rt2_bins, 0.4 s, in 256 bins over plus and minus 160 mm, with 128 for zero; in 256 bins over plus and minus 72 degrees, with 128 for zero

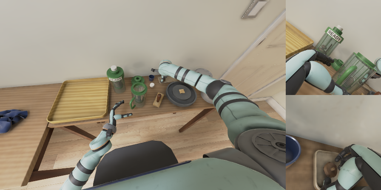R 601 -297 10, -5 5 -100, 72 -69 -7, 27, tips 13 12 91, 13 67 91, 5 37 62. L 365 15 94, 38 -92 -9, -92 -38 0, 79, tips 13 7 104, 17 -85 106, 3 -85 105. Base. Camera 118 -17 564, 55 -13 -82, -21 -98 2

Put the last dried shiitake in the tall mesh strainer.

0 128 128 127 127 126 128 174 128 131 128 128 126 128 128 128 128 128 128 128 128 128 128 4 128 128 128 128 128 128 128 128 128 128 128 128
